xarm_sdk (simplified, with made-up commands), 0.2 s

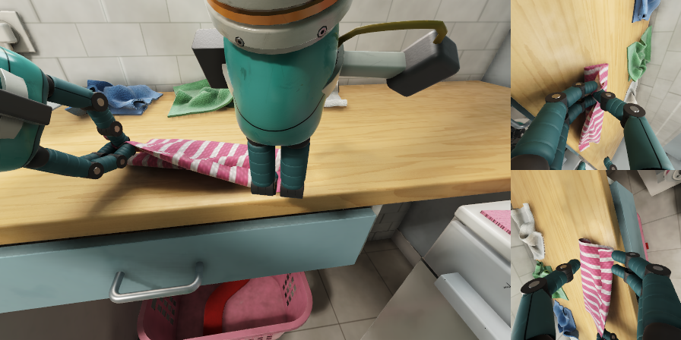R 387 -86 945, 54 -25 -81, -76 28 -59, 45, tips 0 -32 145, 12 30 146, -12 31 146. L 459 105 934, 70 -32 -64, 60 -23 77, 0, tips 0 4 146, 12 -6 147, -12 -6 148. Base. Head -11 35. Camera 195 -17 1058, 80 -16 -57, -19 -98 0
right.set_servo_cartesian([387.5, -85.7, 944.8, -143.8, -2.1, -111.9])
right.set_gripper_position(304)
right.move_thumb(0.0, -31.6, 145.4)
right.move_index(11.5, 30.5, 146.4)
right.move_middle(-11.5, 30.8, 146.4)
left.set_servo_cartesian([459.1, 105.4, 934.0, 129.9, 1.7, 66.7])
left.set_gripper_position(0)
left.move_thumb(0.0, 4.3, 146.2)
left.move_index(11.5, -5.9, 147.2)
left.move_middle(-11.5, -6.3, 147.6)
base.move(0.0, 0.0, 0.0)
head.move(-11.0, 34.9)

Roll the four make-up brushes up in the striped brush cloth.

right.set_servo_cartesian([384.0, -98.3, 949.4, -147.2, -1.8, -111.8])
right.set_gripper_position(306)
right.move_thumb(0.0, -32.4, 145.8)
right.move_index(11.5, 31.4, 146.6)
right.move_middle(-11.5, 31.7, 146.7)
left.move_thumb(0.0, -24.3, 128.2)
left.move_index(11.5, 15.7, 134.9)
left.move_middle(-11.5, 16.6, 135.2)
base.move(0.1, 0.0, 0.0)
